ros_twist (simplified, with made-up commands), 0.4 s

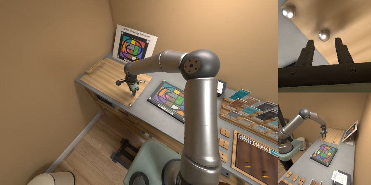R 343 461 62, 0 0 -100, 49 87 0, 39. Base. Camera -6 188 690, 49 30 -82, 53 -85 0

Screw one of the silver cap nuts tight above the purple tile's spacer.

twist: {linear: {x: 0.000, y: 0.000, z: -0.058}, angular: {x: 0.00, y: 0.00, z: 0.00}}
gripper: {position: 0.039}
cmd_vel: {linear: {x: 0.000, y: 0.000}, angular: {z: 0.000}}
